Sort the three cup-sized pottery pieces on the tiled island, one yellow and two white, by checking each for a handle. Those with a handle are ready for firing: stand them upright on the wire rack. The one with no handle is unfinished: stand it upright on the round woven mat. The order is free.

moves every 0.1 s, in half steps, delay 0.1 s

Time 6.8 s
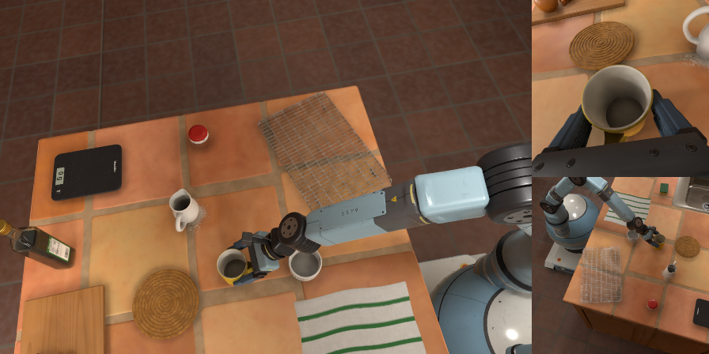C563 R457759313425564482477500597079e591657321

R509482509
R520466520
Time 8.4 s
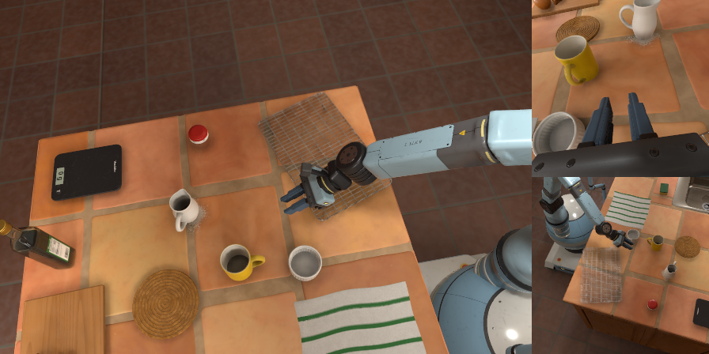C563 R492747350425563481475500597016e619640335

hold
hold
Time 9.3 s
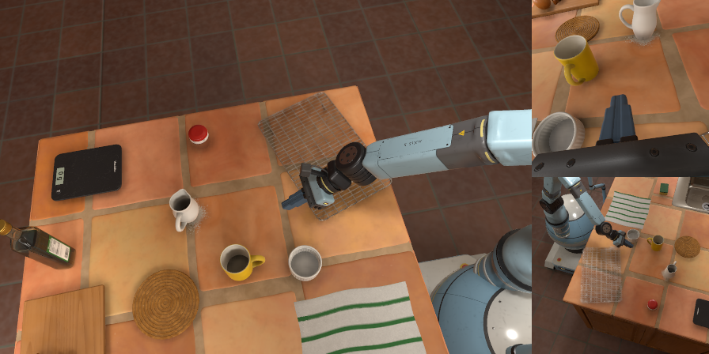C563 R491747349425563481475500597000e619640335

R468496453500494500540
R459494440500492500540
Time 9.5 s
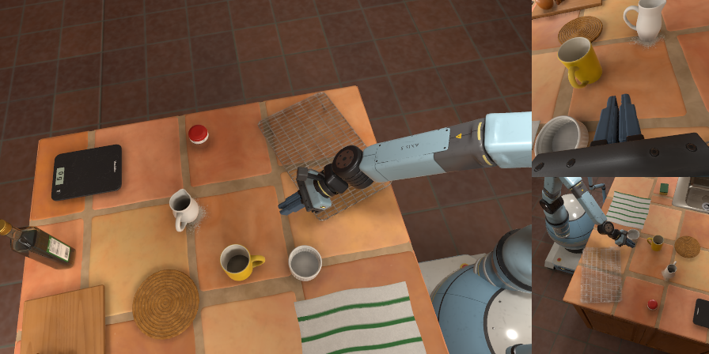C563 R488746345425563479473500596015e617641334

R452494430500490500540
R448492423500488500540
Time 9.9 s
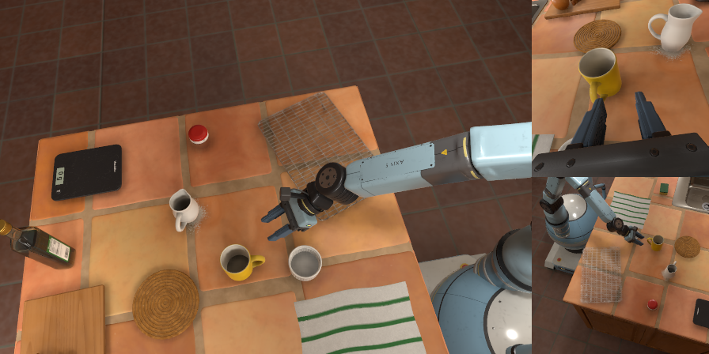C563 R478746330428564473465500594051e610644331

R468494453500494500540
R477494468500496500534
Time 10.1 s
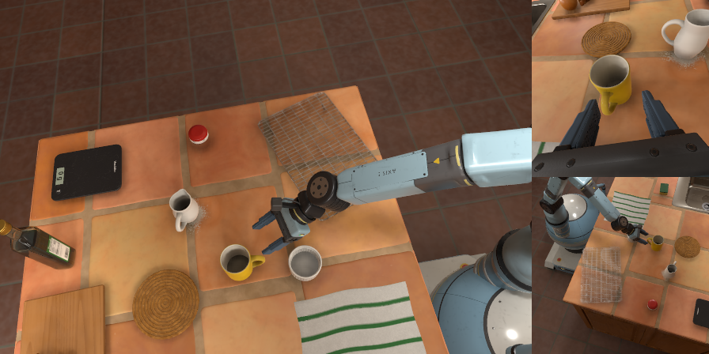C563 R474745323428564471463500593074e608645329

R489496485
hold
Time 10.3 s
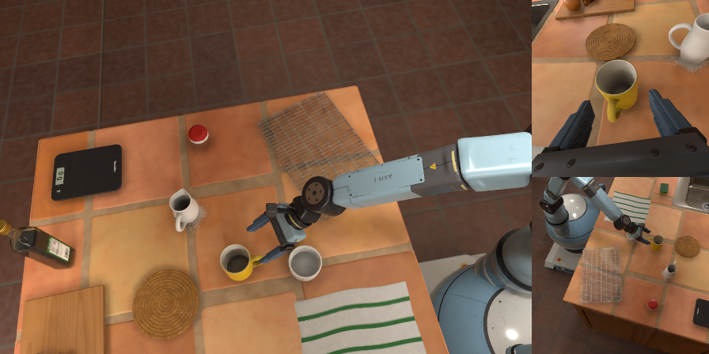C563 R473745322429564471462500593087e607646329

hold
hold
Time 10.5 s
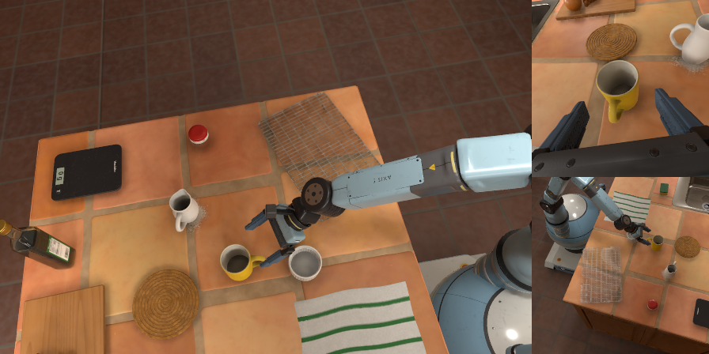C563 R473745322429564471462500593094e607646329

R488508495
R475522490
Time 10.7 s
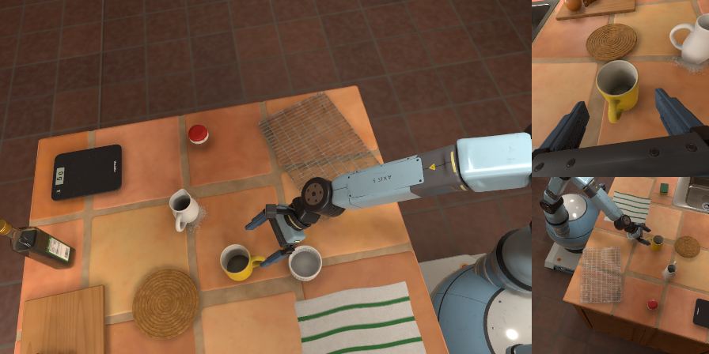C563 R472746322429564471462500593094e606647329

R459540483
R453546480e444536495
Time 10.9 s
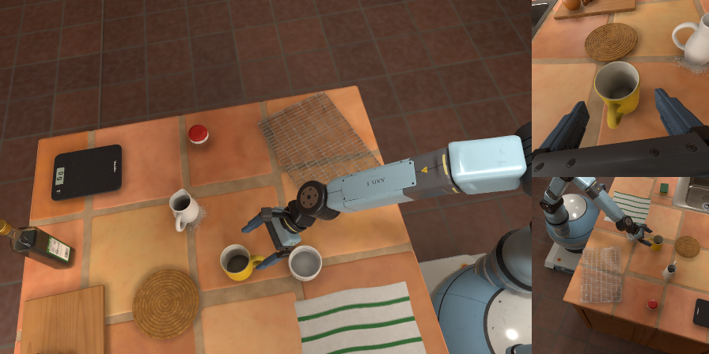C563 R468750320429564471462500593094e601649329

R455544480e448536494
R465534485e460530497
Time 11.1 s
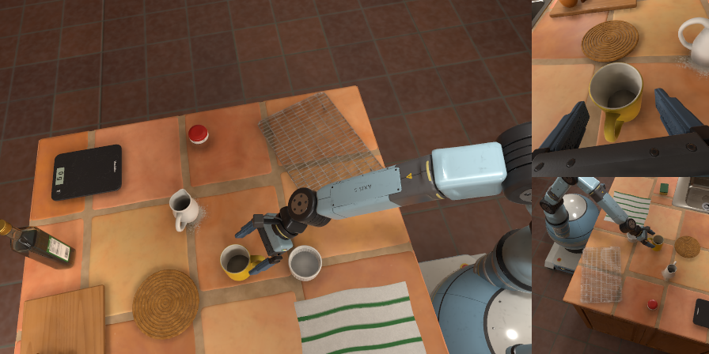C563 R462756318429564471462500593094e596653328

R473524492
R481518492
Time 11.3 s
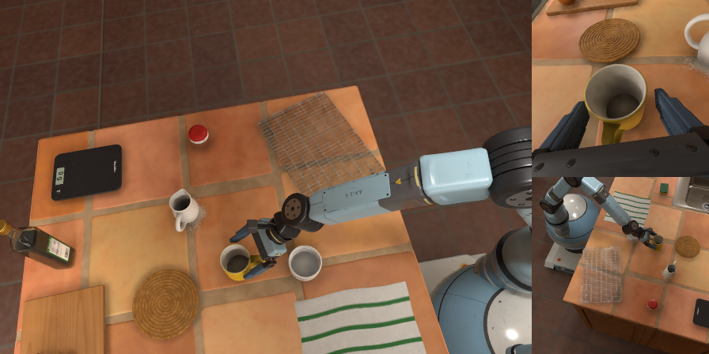C563 R460758317429564471462500593094e592656328

R488506495
R496502498
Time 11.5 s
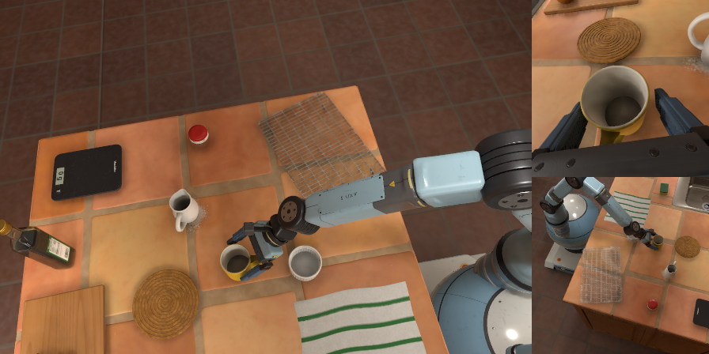C563 R459759316429564471462500593094e591657328

hold
R502498500500500500460
R502496500500500500460
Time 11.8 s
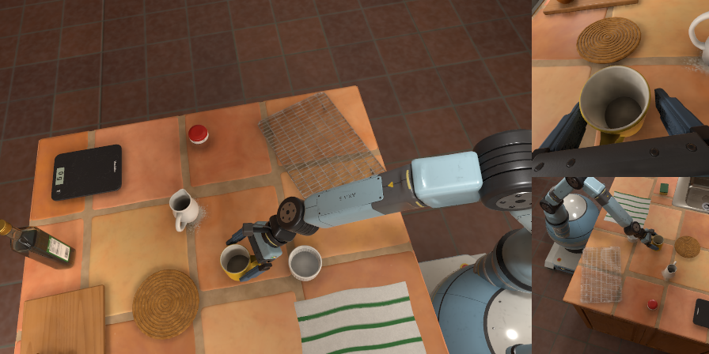C563 R459760316429564471462500593094e591657328

R500496498500500500460
R500498498500500500460
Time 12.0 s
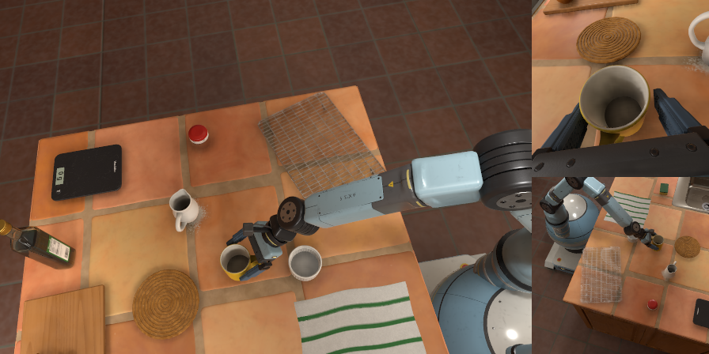C563 R459759316429564471462500593079e591657328

R500498500500500500460
R500498500500500500490
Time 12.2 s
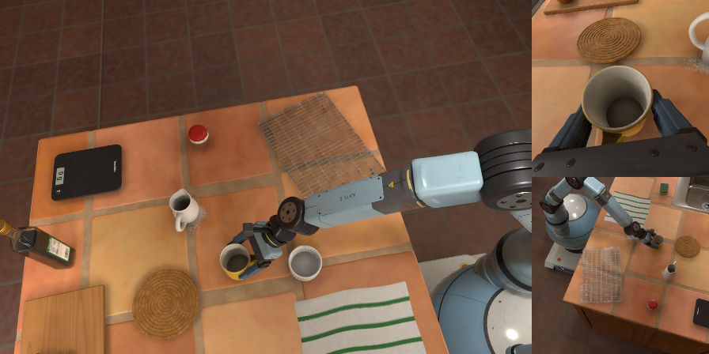C563 R459759316429564471462500593079e591657328

R500498500500500500490
R500498500500500500490
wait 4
R507484509
R519470518
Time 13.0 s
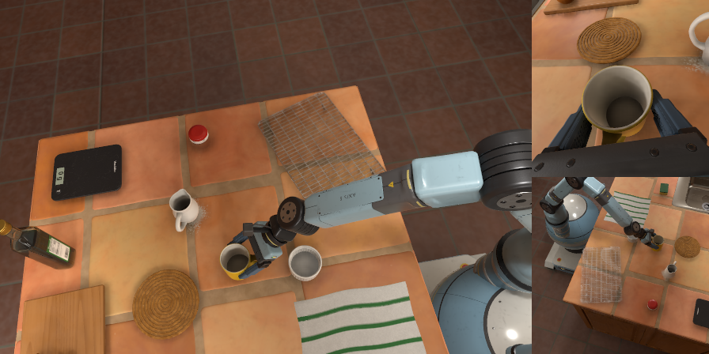C563 R459759316429564471462500593079e591656328

R535454535
R548450548500502502500
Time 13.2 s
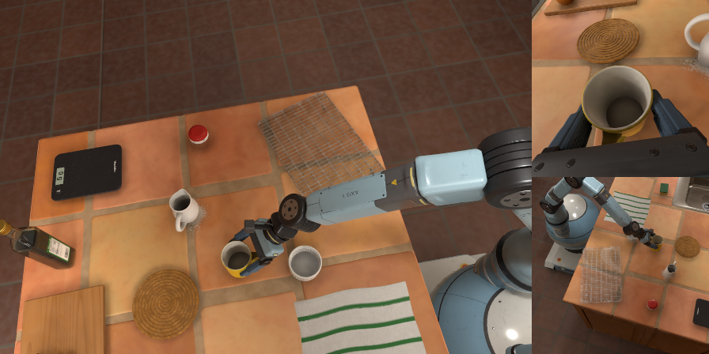C563 R461756319429564471462500593079e595654329

R563452565
R570464572500504500500
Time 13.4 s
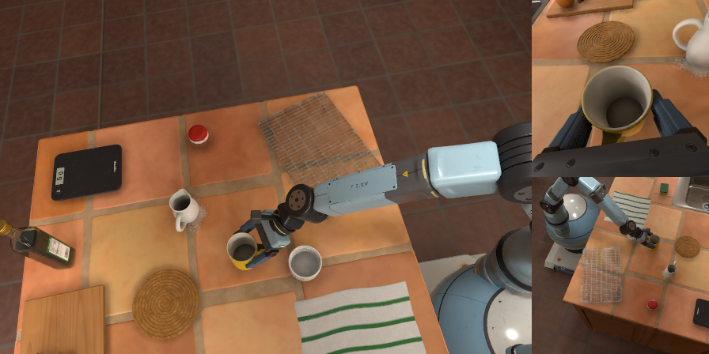C563 R467751325428563471463500593079e602649331

R574476578
R576484577500504500500
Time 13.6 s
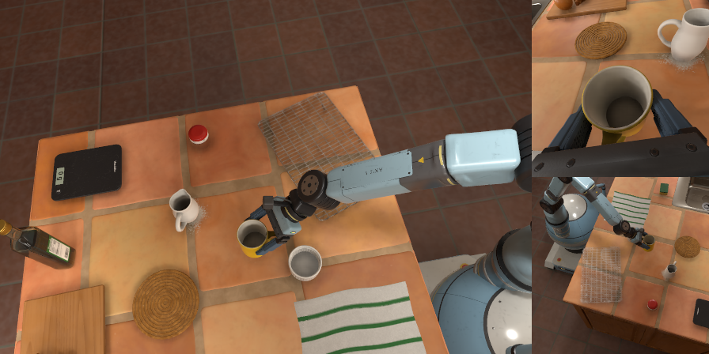C563 R476747335428563473465500593079e608646334

R576492579500506500500
R578496579500506500500e545478514
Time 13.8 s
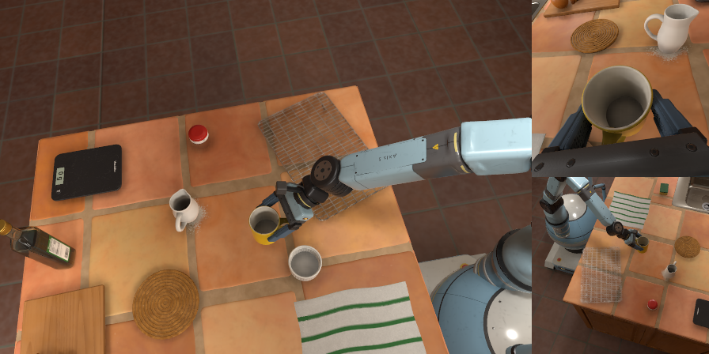C563 R484747344427563474467500594079e613643336

R578498579500504500500e541482511
R576496579500504500500
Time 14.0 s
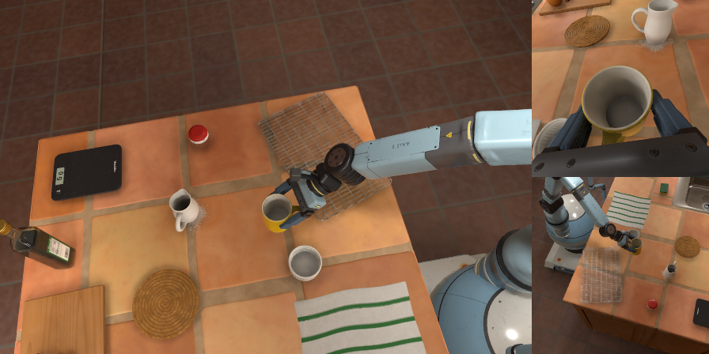C563 R491747350427563475468500595079e618641337

R576496579500506500500
R576498579
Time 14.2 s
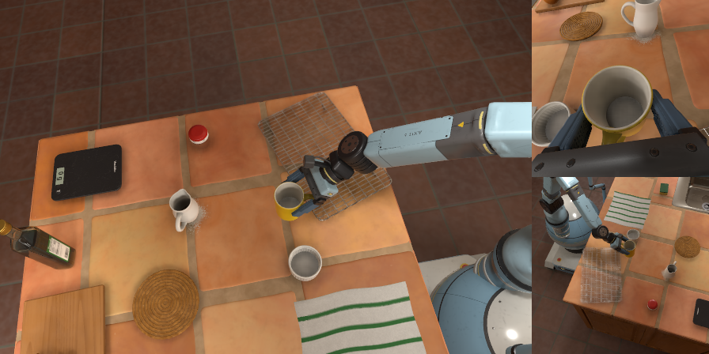C563 R500747361426563477470500595079e622639339

R576500579500504500500
R576504579500504500500
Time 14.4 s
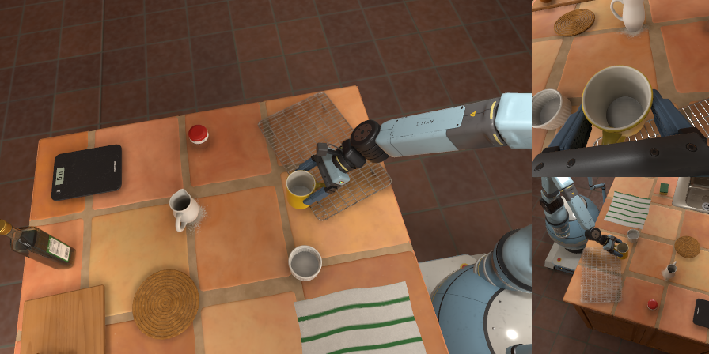C563 R506747367426563477471500596079e626638341

R570506572500504500500
R561508563
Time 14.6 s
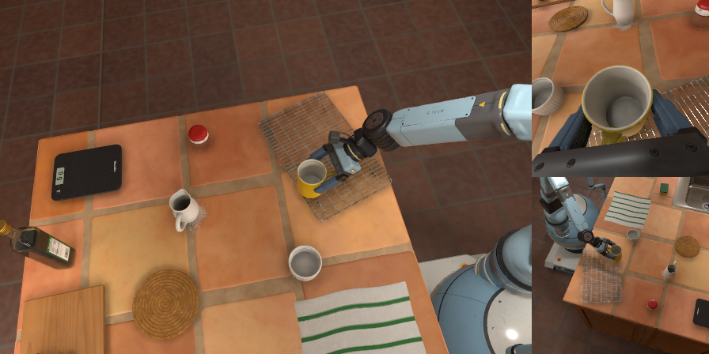C563 R514748375425563478472500596079e629637343

R546508546
R530508531
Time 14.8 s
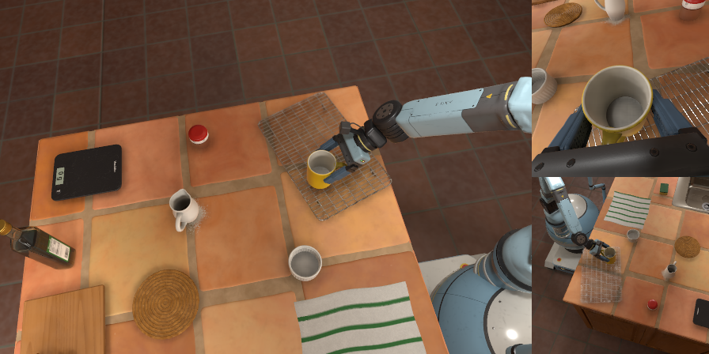C563 R520749382425563479473500596079e630637345

R515504515
hold
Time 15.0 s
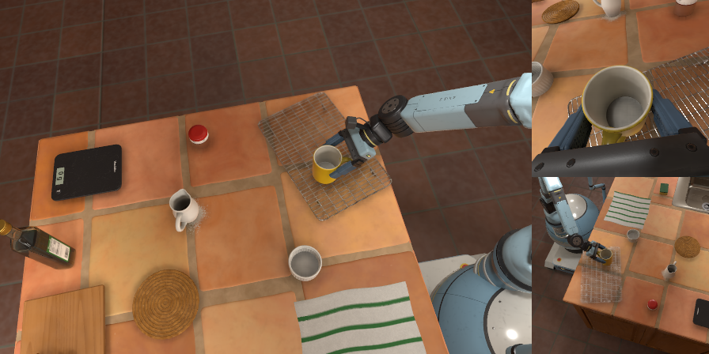C563 R523750385425563479473500596079e630638346

hold
R500496498
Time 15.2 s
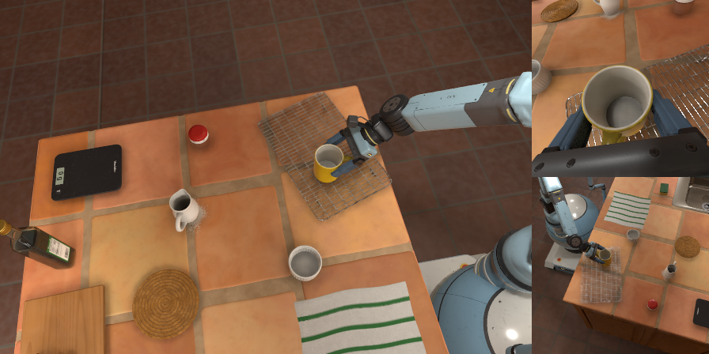C563 R523750385425563479473500596079e630638346

hold
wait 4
R500508498
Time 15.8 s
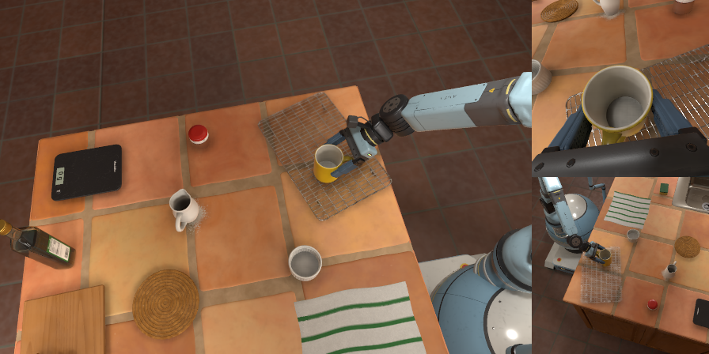C563 R523750385425563479473500596079e630638346

R500520498
R500520498
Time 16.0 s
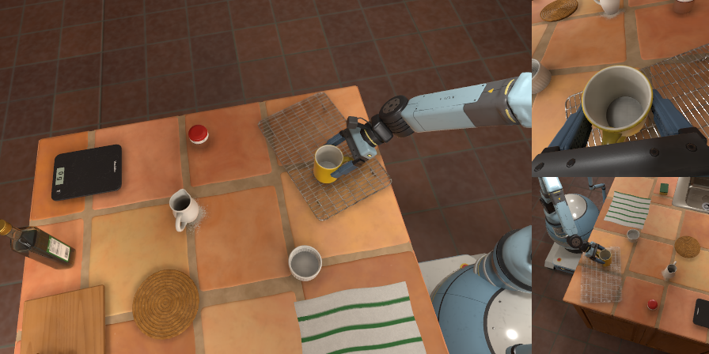C563 R523753385425563479473500596079e628638346

R502512500500500500515
hold
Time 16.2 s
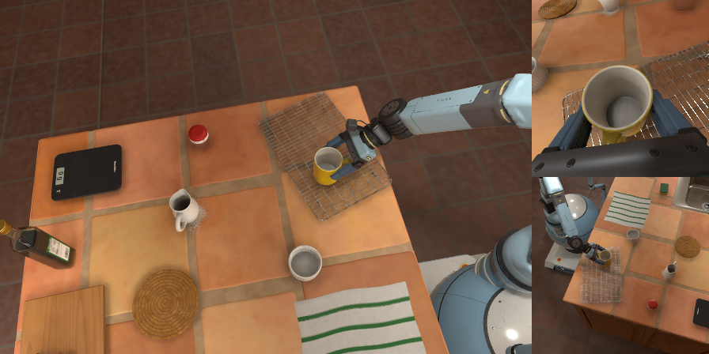C563 R523755385425563479473500596080e627639347

R500500500
R500498498
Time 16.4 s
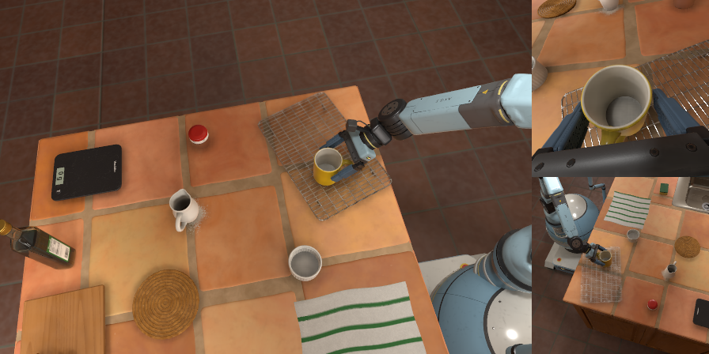C563 R523755385425563479473500596094e627639347

hold
hold
R510480501
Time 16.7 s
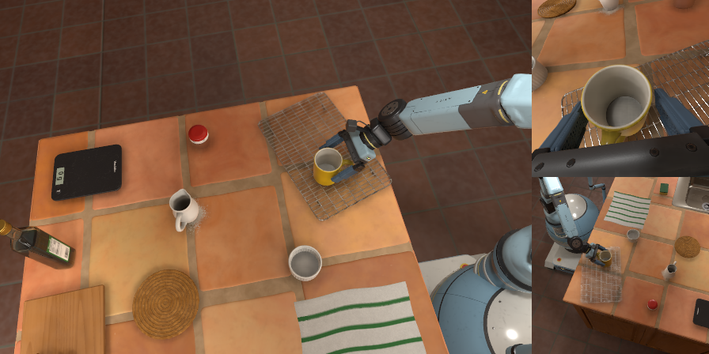C563 R523755385425563479473500596094e627639347

R520460504
R532438507
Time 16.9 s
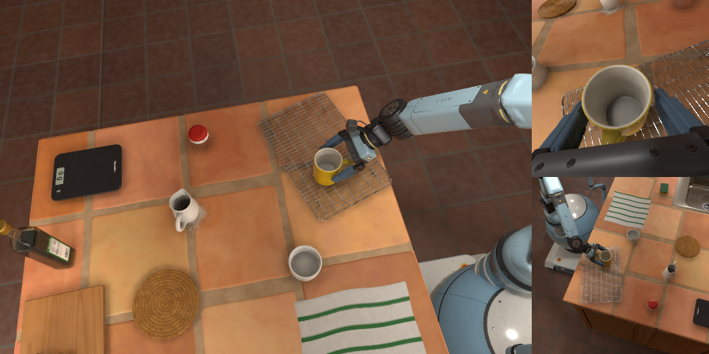C563 R524752385425563479473500596094e631637346

R534428503
R527428484
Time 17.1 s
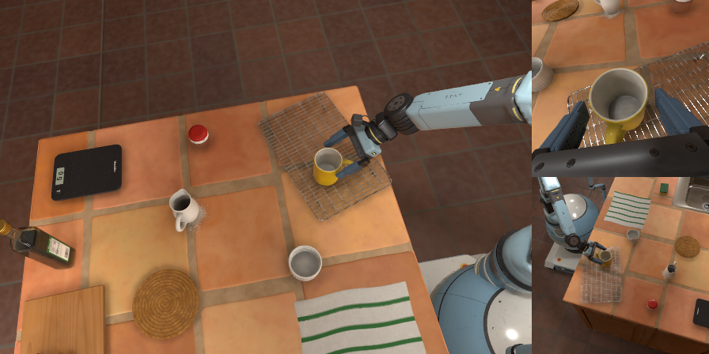C563 R528746386425563479473500596094e637635343

R509440461500496500460
R487458433500494500460
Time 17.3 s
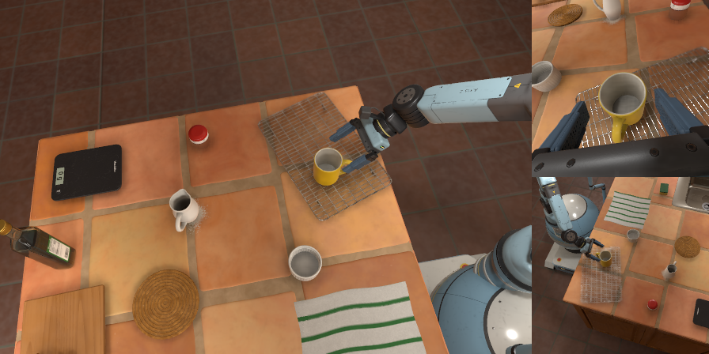C563 R530739384425563479473500596094e643633340

R471474411500492502460
R462488399500490502461
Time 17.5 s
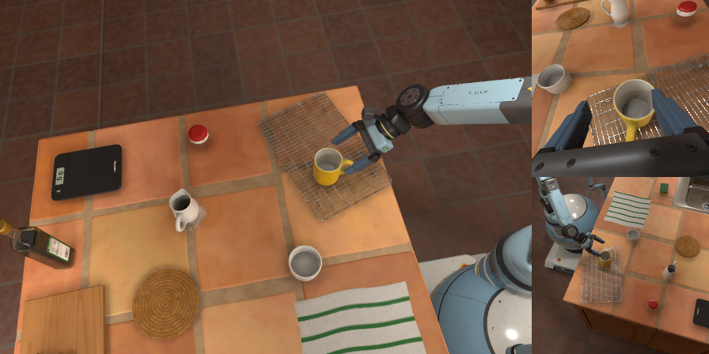C563 R528735376426563477470500596077e645632337

R458498398500488502500
R458510398500488502500
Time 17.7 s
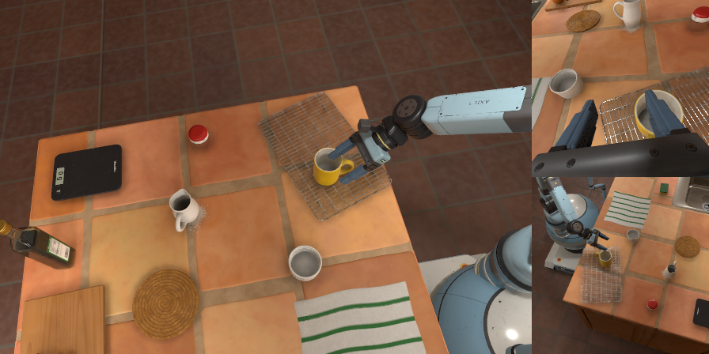C563 R524734365426562474467500594059e645632335

R458520400498488502500e469506487
R460534404498488502500
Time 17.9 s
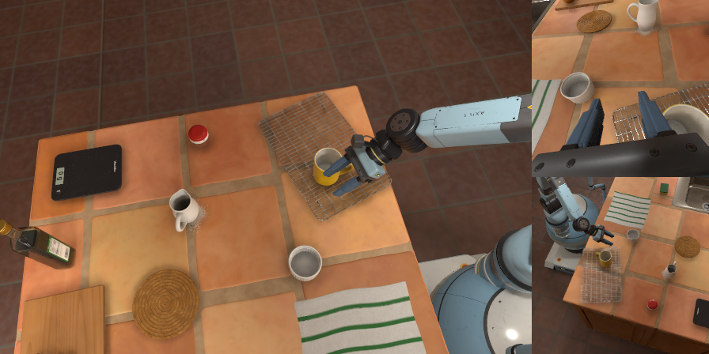C563 R520736355427562471463500593042e642633334

R461546409500490502500
R466556421500492502500
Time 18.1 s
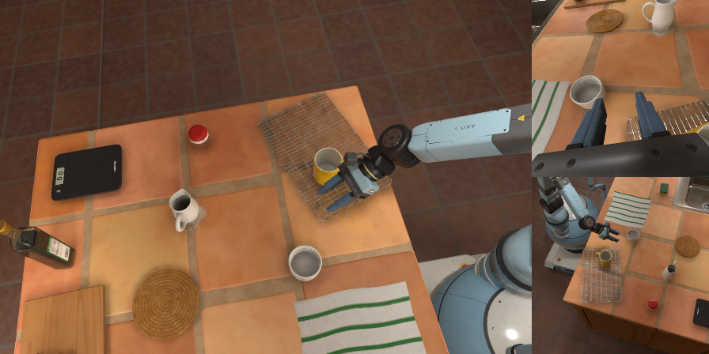C563 R516740344428561467459500591042e637634333

R472560431500492502500
R480550454500494502500
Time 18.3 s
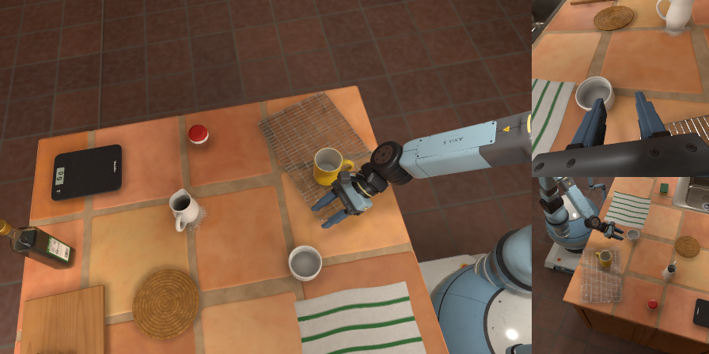C563 R512747336429561465456500590042e631636334

R489534469
R495516486
